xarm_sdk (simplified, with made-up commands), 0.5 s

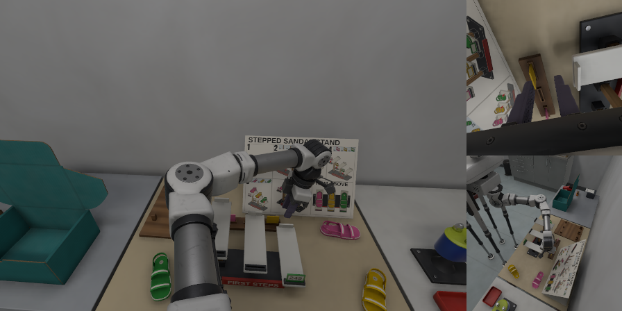R 769 -167 119, -1 22 -98, -100 2 2, 30. Base. Camera 259 1 672, 83 1 -56, 2 -100 0
arm.set_servo_cartesian([768.8, -167.5, 118.7, 179.0, 12.5, -91.5])
arm.set_gripper_position(230)
base.move(0.0, 0.0, 0.0)

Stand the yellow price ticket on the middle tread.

arm.set_servo_cartesian([775.9, -167.4, 92.4, 179.5, 13.9, -91.4])
